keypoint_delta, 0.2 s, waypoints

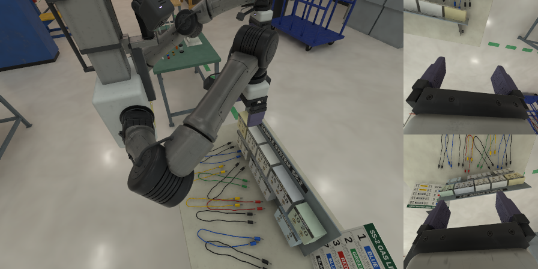R 101 358 411, 1 100 3, -27 -3 96, 94. L 224 357 887, 0 100 0, -26 0 97, 94. Base. Camera 1033, -5 74 67, 100 6 0

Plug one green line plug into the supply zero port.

R504506506503504509501497509 L500500500 B500500500
